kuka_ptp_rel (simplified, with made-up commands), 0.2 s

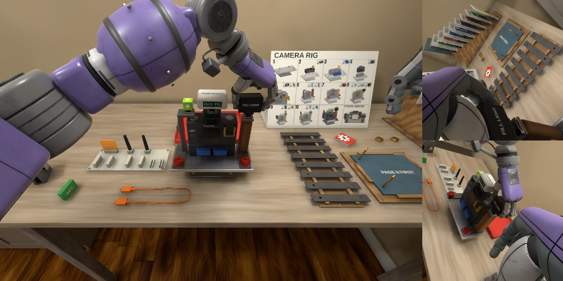R joints 154 83 -83 120 114 -85 4, 385 -271 321, 0 0 -100, 76 64 0, 22, tips 15 21 124, 15 72 125, 6 43 74, -10 40 66. L joints 119 12 -68 76 84 -69 -35, 592 -99 223, 36 1 -93, 0 100 1, 51, tips 20 -13 125, 25 -79 125, 8 -79 126, -10 -43 56. Torso joints 371. Base. Head 0 40. Camera 186 0 440, 77 0 -64, 0 -100 0

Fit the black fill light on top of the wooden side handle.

R: PTP_REL {A1 -0.05, A2 -0.04, A3 -0.04, A4 -0.09, A5 -0.03, A6 0.04, A7 -0.06}
R: GRIP(21.9)
L: PTP_REL {A1 0.05, A2 -0.46, A3 0.10, A4 -1.23, A5 0.19, A6 0.01, A7 -0.85}
L: GRIP(36.6)
